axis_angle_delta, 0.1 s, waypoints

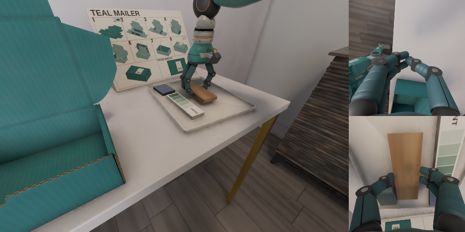R 519 -370 33, 0 0 -100, 11 99 0, 50, tips 0 -34 145, 12 33 146, -12 33 146. L 368 390 124, -1 0 -100, 99 12 0, 0, tips 0 5 144, 12 -4 146, -12 -3 146. Base. Head -33 36. Camera 181 -49 238, 68 -45 -58, -55 -83 0

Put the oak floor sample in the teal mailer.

right position: -0.1 0.1 4.0; rotation: -0.01 0.02 -1.00 0.7; gripper: 3.6; thumb: 0.0 1.6 -0.3; index: 0.0 -1.3 -0.2; middle: 0.0 -1.3 -0.2
left position: 0.0 0.0 0.0; rotation: -0.02 -1.00 0.04 0.7; thumb: 0.0 -0.1 0.0; index: 0.0 0.0 -0.1; middle: 0.0 0.1 0.0
base: 0.0 0.0 0.0
head: 0.7 0.0
